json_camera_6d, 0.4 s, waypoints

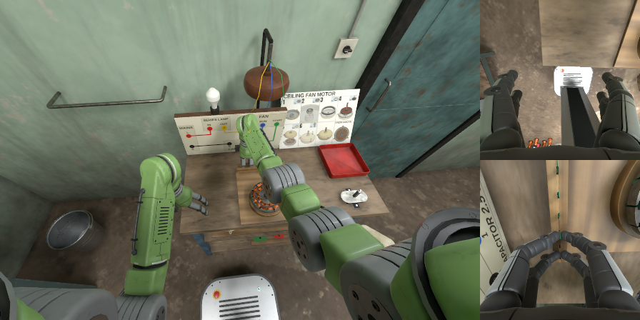R 31 15 927, 0 59 80, 10 80 -59, 0, tips 18 -7 147, 18 8 147, -18 8 147, -18 -7 147. L -196 178 664, 0 60 80, 99 -9 6, 126, tips 18 74 147, 18 -74 147, -18 -74 147, -18 74 147. Base. Camera 826, 0 -60 -80
{"right": {"position": [0.031, 0.015, 0.927], "rotation": [0.995, -0.080, 0.054, 0.097, 0.800, -0.592], "gripper": 0.000, "thumb": [0.018, -0.007, 0.147], "index": [0.018, 0.008, 0.147], "middle": [-0.018, 0.008, 0.147], "ring": [-0.018, -0.007, 0.147]}, "left": {"position": [-0.196, 0.178, 0.664], "rotation": [-0.108, -0.796, 0.596, 0.994, -0.086, 0.065], "gripper": 0.126, "thumb": [0.018, 0.074, 0.147], "index": [0.018, -0.074, 0.147], "middle": [-0.018, -0.074, 0.147], "ring": [-0.018, 0.074, 0.147]}, "base": [0.000, 0.000, 0.000]}

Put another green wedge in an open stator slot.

{"right": {"position": [0.031, 0.007, 0.915], "rotation": [0.994, -0.091, 0.061, 0.110, 0.798, -0.592], "gripper": 0.000, "thumb": [0.018, 0.019, 0.130], "index": [0.018, -0.030, 0.120], "middle": [-0.018, -0.029, 0.121], "ring": [-0.018, 0.031, 0.120]}, "left": {"position": [-0.196, 0.178, 0.664], "rotation": [-0.108, -0.796, 0.596, 0.994, -0.086, 0.065], "gripper": 0.126, "thumb": [0.018, 0.074, 0.147], "index": [0.018, -0.074, 0.147], "middle": [-0.018, -0.074, 0.147], "ring": [-0.018, 0.074, 0.147]}, "base": [0.000, 0.000, 0.000]}
